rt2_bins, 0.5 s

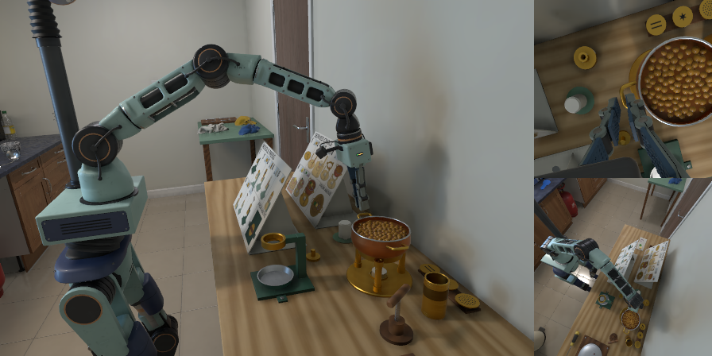R 715 -128 184, 19 -3 -98, -2 -100 3, 13. Base. Camera 297 -967 565, 17 93 -31, 98 -20 -6

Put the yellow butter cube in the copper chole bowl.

0 119 195 149 129 120 128 196 128 128 128
